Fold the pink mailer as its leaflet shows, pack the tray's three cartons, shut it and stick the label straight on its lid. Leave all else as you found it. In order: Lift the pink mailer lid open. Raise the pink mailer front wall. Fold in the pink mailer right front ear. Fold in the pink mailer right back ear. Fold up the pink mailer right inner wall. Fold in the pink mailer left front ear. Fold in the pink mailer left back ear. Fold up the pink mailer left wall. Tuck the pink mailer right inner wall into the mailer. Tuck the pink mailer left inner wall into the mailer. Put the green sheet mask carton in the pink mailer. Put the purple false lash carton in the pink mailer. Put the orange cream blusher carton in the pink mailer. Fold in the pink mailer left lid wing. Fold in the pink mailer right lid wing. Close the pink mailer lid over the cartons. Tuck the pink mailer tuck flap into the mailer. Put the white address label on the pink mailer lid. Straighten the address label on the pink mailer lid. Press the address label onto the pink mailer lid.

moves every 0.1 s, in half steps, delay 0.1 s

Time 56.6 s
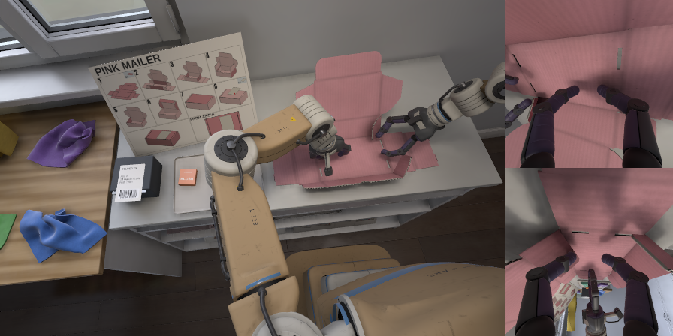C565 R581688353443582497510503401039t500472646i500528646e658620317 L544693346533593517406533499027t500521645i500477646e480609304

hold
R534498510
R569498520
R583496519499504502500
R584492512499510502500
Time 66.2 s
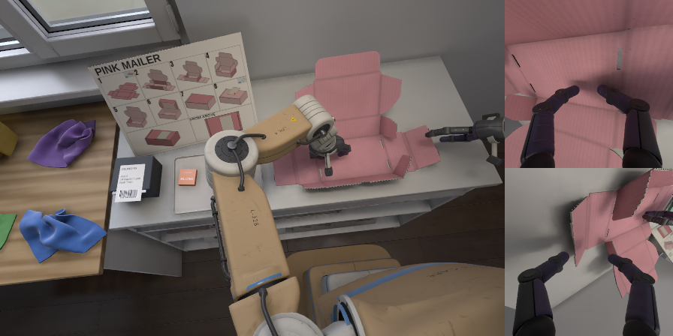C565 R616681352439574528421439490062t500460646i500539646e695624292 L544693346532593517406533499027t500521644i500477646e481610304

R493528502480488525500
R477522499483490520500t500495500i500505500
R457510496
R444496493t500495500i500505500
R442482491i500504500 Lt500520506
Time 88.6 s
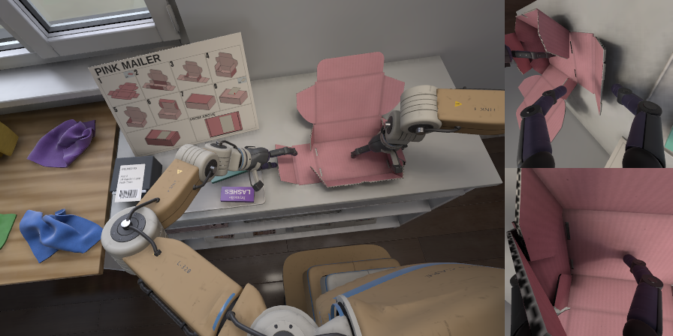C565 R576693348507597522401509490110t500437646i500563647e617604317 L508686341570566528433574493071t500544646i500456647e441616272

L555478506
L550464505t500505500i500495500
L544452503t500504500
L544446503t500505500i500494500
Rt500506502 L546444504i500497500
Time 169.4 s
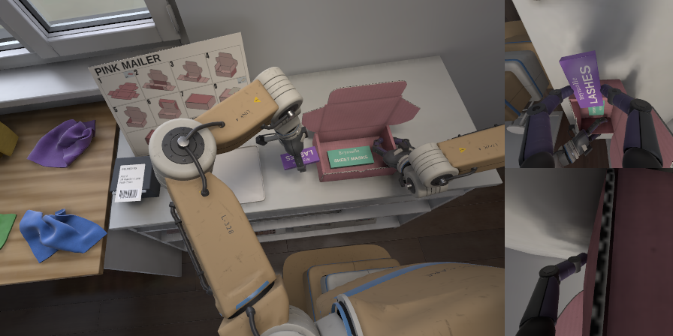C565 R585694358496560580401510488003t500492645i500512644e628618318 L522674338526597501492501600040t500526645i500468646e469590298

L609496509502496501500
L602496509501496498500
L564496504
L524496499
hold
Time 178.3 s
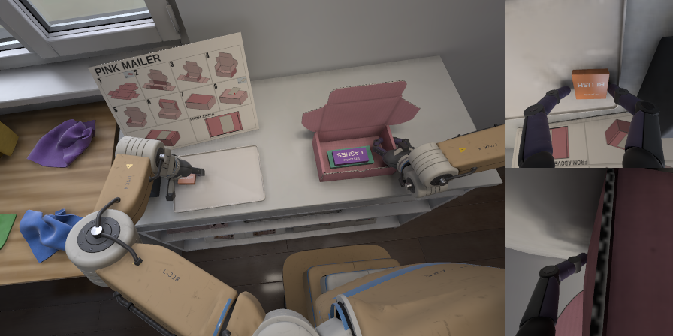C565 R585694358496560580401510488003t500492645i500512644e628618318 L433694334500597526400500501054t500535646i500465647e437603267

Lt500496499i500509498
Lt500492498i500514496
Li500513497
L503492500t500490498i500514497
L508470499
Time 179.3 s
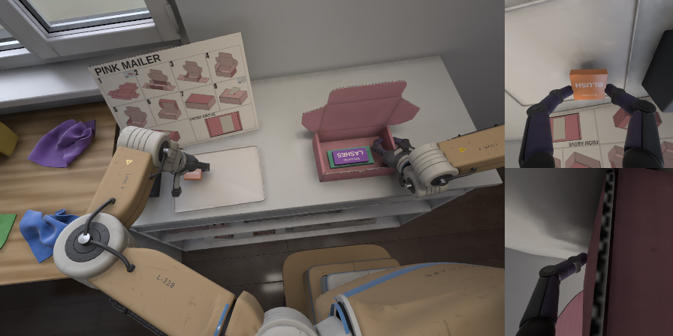C565 R585694358496560580401510488003t500492645i500512644e628618318 L444683335500596527400500500047t500532646i500469646e436599266

L607476502498496499500e521486538
L608482501e526486544
L611482501500498500500e535486552
L608484501498496499500e540490556
L607486502e550484559
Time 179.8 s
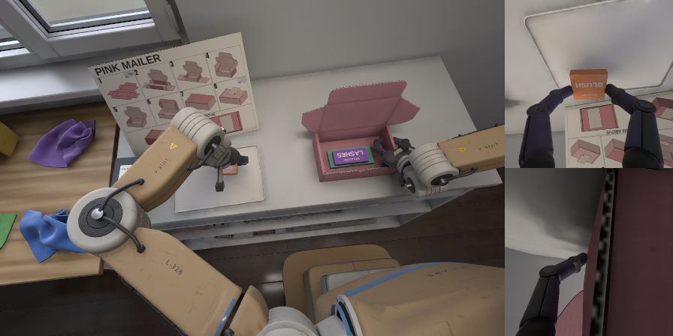C565 R585694358496560580401510488003t500492645i500512644e628618318 L470678335499596526400499497047t500532646i500469646e442596275

Re485518493 L611486501498498499500e560474562
L607484502500496500500e570470563
R501510498 L611484503e577466561
L611490503498498499500e585474557
L609490506498498499500e587484551
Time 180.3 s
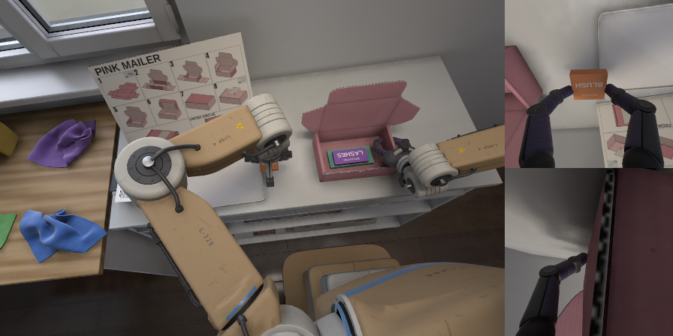C565 R585694358496560580401510488003t500492645i500512644e628618318 L499675336498597526400500494047t500532646i500469646e459589292

R501512498 L610494508500498500500e600478546
L607496508501498498500e602482537
L607496508500498500500
L607496508500498500500
L609496509501498498500
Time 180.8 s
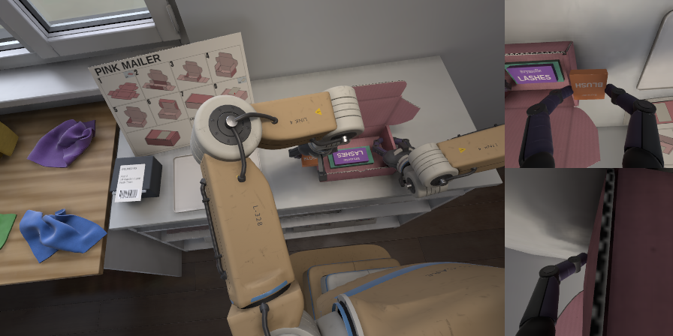C565 R585694358496560580401510488003t500492645i500512644e628618318 L532674339497597525400500491047t500532646i500469646e491585304

L599496509501498498500e593500507
L564496504e562492500
hold
hold
hold
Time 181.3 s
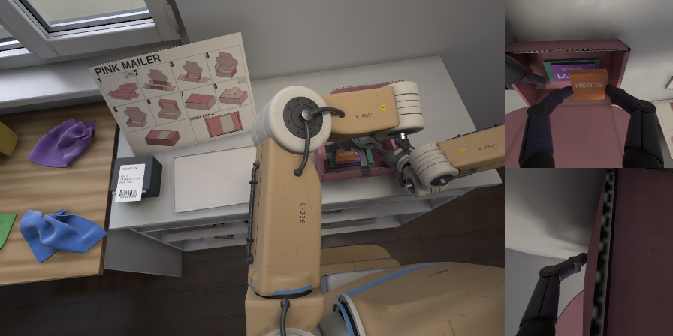C565 R585694358496560580401510488003t500492645i500512644e627618318 L549673340497597525401500490047t500532646i500469646e505584305

hold
hold
L498498499
hold
hold
L498498499
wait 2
L529510506
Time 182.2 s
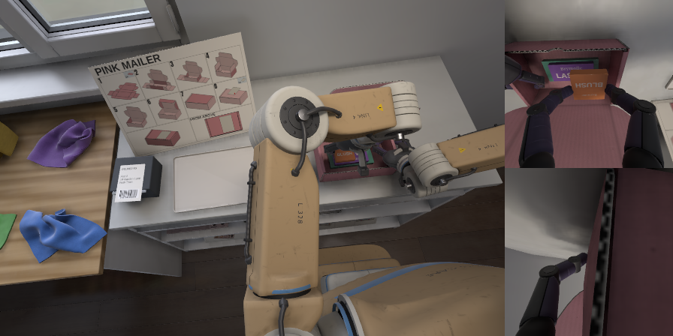C565 R585694358496560580401510488003t500492645i500512644e628618318 L548673340498597526400500490047t500532646i500469646e504584305

L555524515500502500500
L546540517
L520552514
L504548508
L499534502
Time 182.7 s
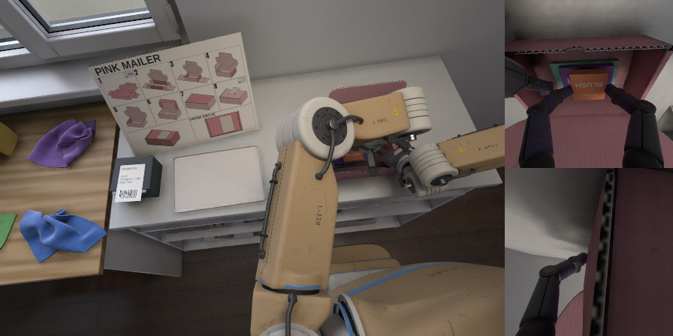C565 R585694358496560580401510488003t500492645i500512644e627618318 L556683344497597525400500491047t500532646i500469646e514591305

L500516497
L500502497
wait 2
Lt500492498i500510498
Lt500497500i500503500
Lt500501500i500499500
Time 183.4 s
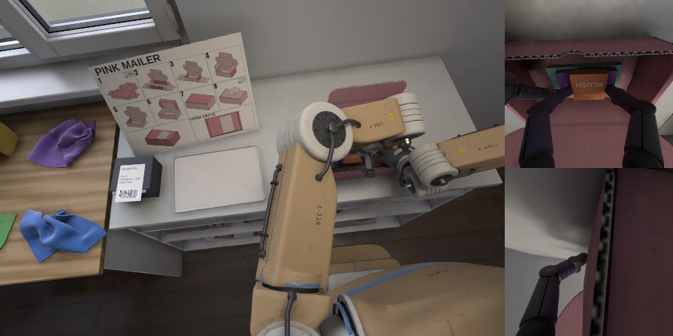C565 R585694358496560580401510488003t500492645i500512644e628618318 L556686344498597526400500491047t500532646i500469646e515595306

Lt500504500i500497500
Lt500505500i500495500
Lt500507500i500493500
Lt500504500i500495500
hold
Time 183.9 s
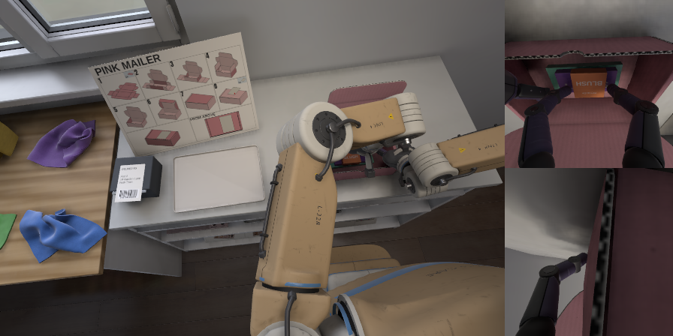C565 R585694358496560580401510488003t500492645i500512644e628618318 L556686344498597526400500491060t500539646i500462647e515595306

hold
hold
L499474494
L500450490
L501436483
L498432477498500499500
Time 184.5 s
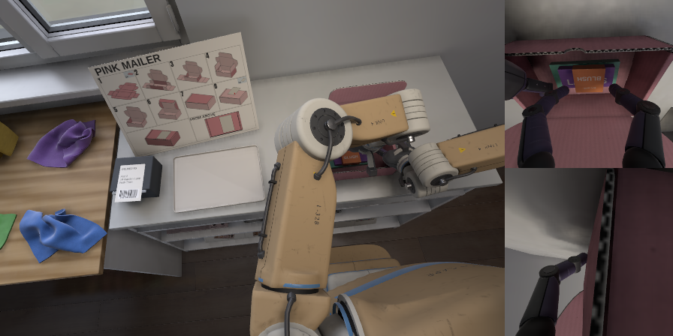C565 R585694358496560580401510488003t500492645i500512644e628618318 L556681343498597526400500491062t500540646i500461647e514591306

L476432482497494487500e440458497
L452434489493488474500e394464496
L440436494491488467500e372474488
L439438496491488467500
L440438494491488467500
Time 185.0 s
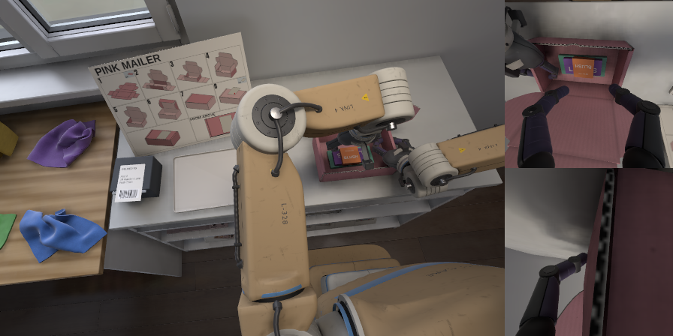C565 R585694358496560580401510488003t500492645i500512644e628618318 L549664340512597523402516484062t500540646i500461647e494581304

L441440496490486468500
L448442504490486468500
L453446513490488465500
L461454525491488467500
L468458536491486467500
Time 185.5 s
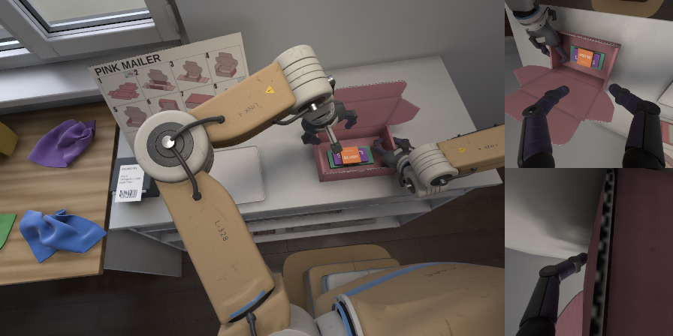C565 R585694358496560580401510488003t500492645i500512644e628618318 L535648341538591518414542471062t500540646i500461647e466581294

L472460537491486467500
L473460540491488467500
L474462538493488468500
L479466538494486466500
L490484534494486466500
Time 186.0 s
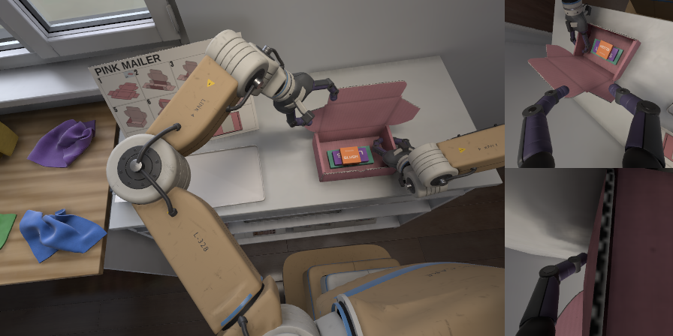C565 R585694358496560580401510488003t500492645i500512644e628618318 L526636352564575518437564456062t500540646i500461647e456587289

L502500533493486468500t500499500i500501500
L513514529493488471500t500495499i500507499
L522518523496490473500t500499500i500501500
L536524516501496483500t500495499i500507499
L548530508507502495500t500501500i500499500
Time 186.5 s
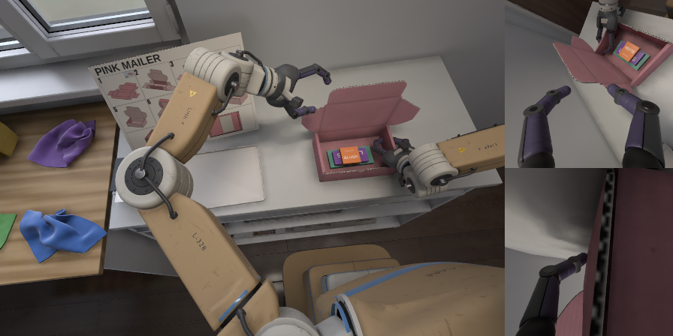C565 R585694358496560580401510488003t500492645i500512644e628618318 L528637360579558521460575447056t500537646i500464646e455597290

L556530505509504502500
L554530503509506502500t500502501i500497501
L534518502
hold
hold
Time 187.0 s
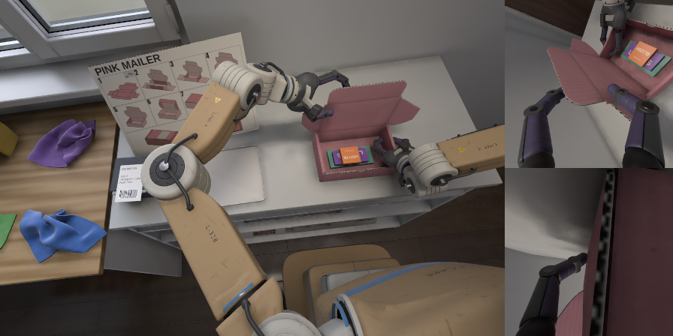C565 R585694358496560580401510488003t500492645i500512644e628618318 L540645362581555521459578452058t500538646i500463647e461603294

hold
hold
L503498497
Le501494498
L503498497
hold
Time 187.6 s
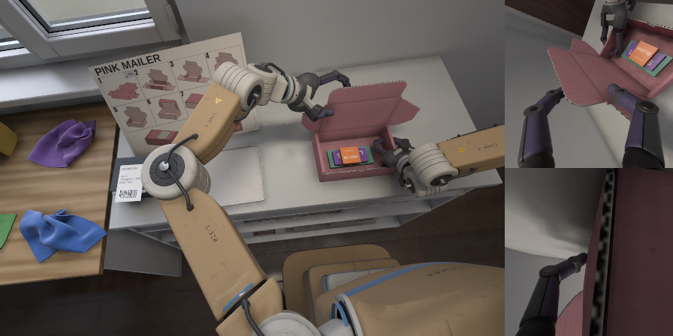C565 R585694358496560580401510488003t500492645i500512644e628618318 L540645362581555522460578452058t500538646i500463647e460602294

hold
L504500495514508501500t500499500i500501500
L506502492526516503500t500495499i500508499
L506502489529520503500t500496500i500504500
L503502487529522503500t500492499i500512498
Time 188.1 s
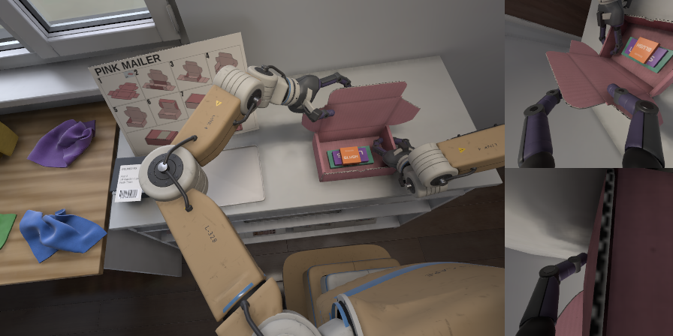C565 R585694358496560580401510488003t500492645i500512644e628618318 L541645361582553522455583466052t500535646i500466647e459603293

L503500484529522503500t500484497i500522495
L504500483529522503500t500500501i500499500
L503500484530522504500t500503501i500496501
L503500484530522504500t500504501i500494501
L503502487530524504500
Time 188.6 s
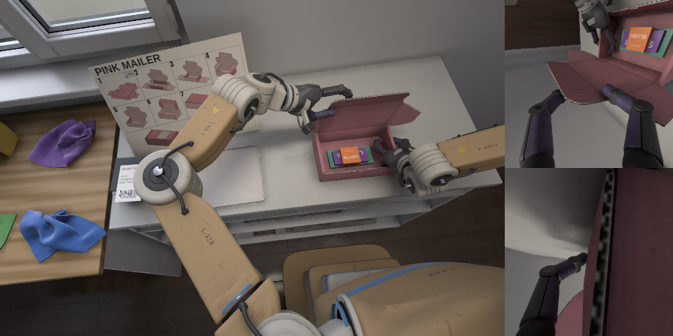C565 R585694358496560580401510488003t500492645i500512644e628618318 L541646357584551519449586495041t500529646i500472646e457603292

L502504488532524505500i500496501
L503506490532524508500t500504501i500496501
L503506490529522509500t500501500i500499500
L502510491529524509500t500502500i500501500
L500516490532524508500t500499500
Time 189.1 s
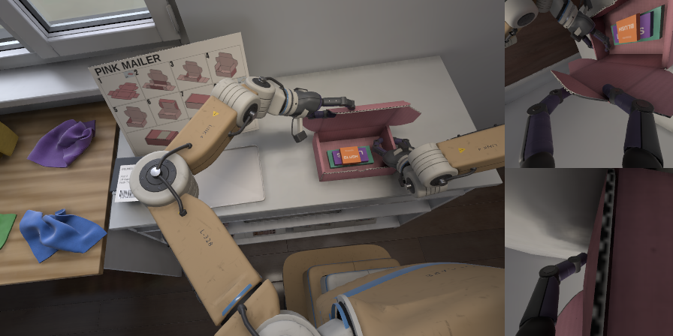C565 R585694358496560580401510488003t500492645i500511644e628618318 L541647354585551516447580528045t500529646i500468647e456602291

L500524490531524507500t500497500i500508499
L499530492526524506500t500493499i500515497
L499536494516516506500t500490497i500521494
L498540496503502505500t500497499i500513497e506506502
L497540497489488504500t500502500i500505499
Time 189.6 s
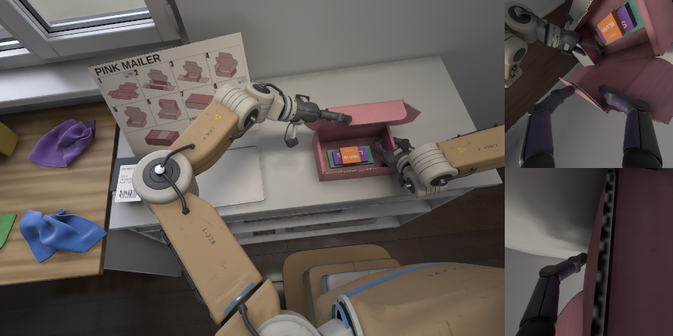C565 R585694358496560580401510488003t500492645i500512644e628618318 L541654352584552513450567555028t500520644i500475645e457603292

L497530497480482502500
L498518499484486500500
hold
hold
hold
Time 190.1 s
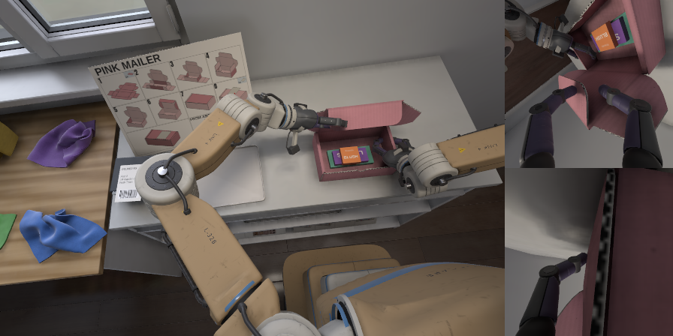C565 R585694358496560580401510488003t500492645i500511644e628618318 L540659352583554516445572544033t500523644i500474646e456605291

L482500490
L461498484502500501500
L446498484510504503500t500497500i500508499
L442502489520508504500
L451504491522510502500
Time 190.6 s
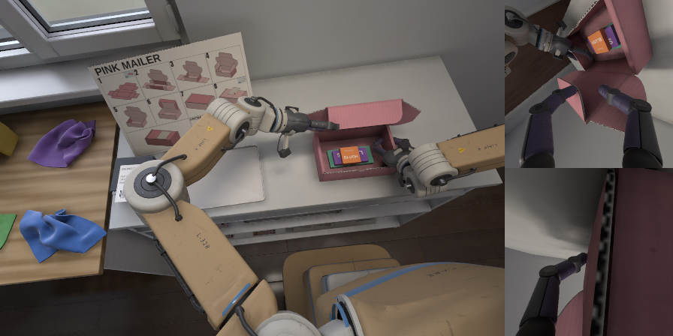C565 R585694358496560580401510488003t500492645i500511644e628618318 L533659350583554516445569547033t500523644i500473646e452605287

L478500495t500496500i500506499
L496498499t500503502i500497502
Li500496502
hold
Li500498500
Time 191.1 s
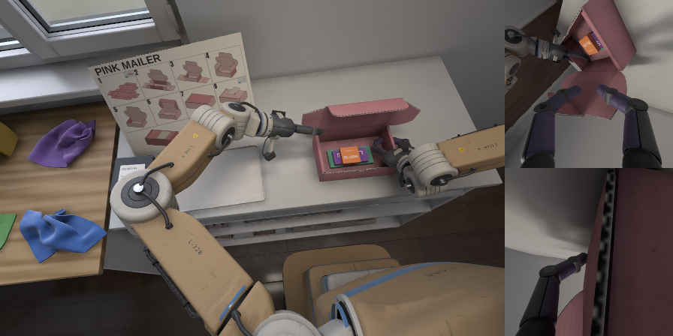C565 R585694358496560580401510488003t500492645i500511644e628618318 L526660349583553518447564555029t500523646i500478647e448605284

L497498497503502500500
L480498496512506502500
L460500495520508504500
L447502492527512504500
L447504495533514504500t500498500i500502500
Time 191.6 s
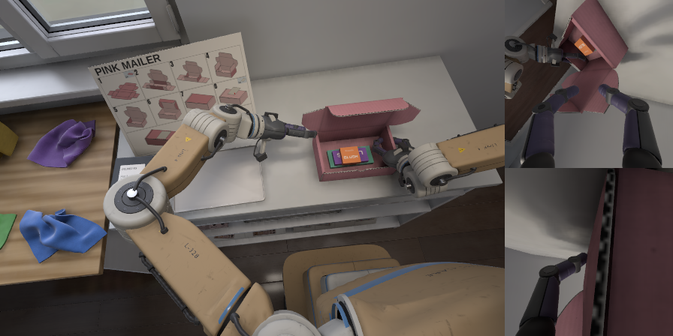C565 R585694358496560580401510488003t500492645i500511644e628618318 L519661348583552520450555567030t500523646i500477646e445604280

L458504507533514504500t500494498i500507498
L473506517532514505500t500499500i500501500
L485506524533516504500
L491504529533516504500
L493506531532514505500
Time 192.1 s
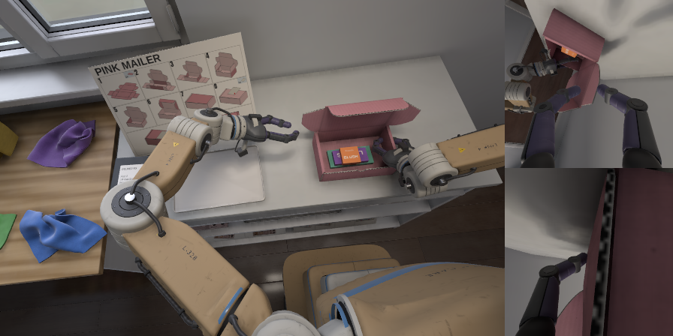C565 R585694358496560580401510488003t500492645i500511644e628618318 L511662353584548523459531585025t500521646i500479646e445605280

L493506531532512505500
L492506532533514504500
L491506529533514504500
L493506531533514504500
L494504526529512503500
